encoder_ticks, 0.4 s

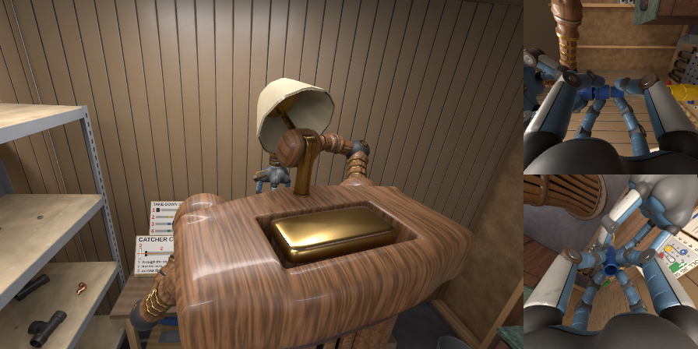R joints 43 107 -63 133 121 -96 117, 412 -89 597, 0 1 -100, 93 -36 -1, 33, tips 0 -26 179, 25 0 179, 0 27 178, -26 0 178. L joints 58 35 -80 132 111 -62 0, 414 -82 531, -27 -96 1, -69 19 -70, 33, tips 0 24 178, 29 1 178, -1 -29 178, -24 -2 178. Torso joints 532. Base. Camera -453 298 1127, 86 -33 -39, -33 -94 5
2536,3266,1335,3560,3424,951,3380,33,0,-26,179,25,0,179,0,27,178,-26,0,178,2706,2445,1142,3548,3314,1344,2048,33,0,24,178,29,1,178,-1,-29,178,-24,-2,178,532,0,0,2048

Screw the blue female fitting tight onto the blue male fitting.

2471,3159,1386,3561,3391,832,2886,37,0,-28,179,28,0,179,0,29,178,-29,0,179,2707,2445,1141,3548,3313,1343,2047,18,-2,15,174,20,-6,174,6,-15,171,-12,8,171,532,0,0,2048
